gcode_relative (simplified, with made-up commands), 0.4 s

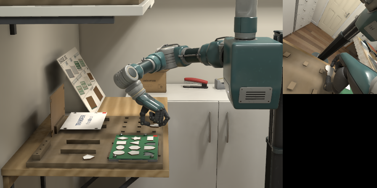R 357 -136 43, 0 0 -100, -99 13 0, 19, tips 17 23 107, 17 69 108, 7 44 66, -10 42 59, -21 40 53. Base. Camera 331 1579 571, 4 -97 -23, -100 -4 -1

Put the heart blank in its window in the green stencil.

G91 G1 X6.6 Y97.0 Z7.2 A0.0 B-0.1 C20.5 S3.3
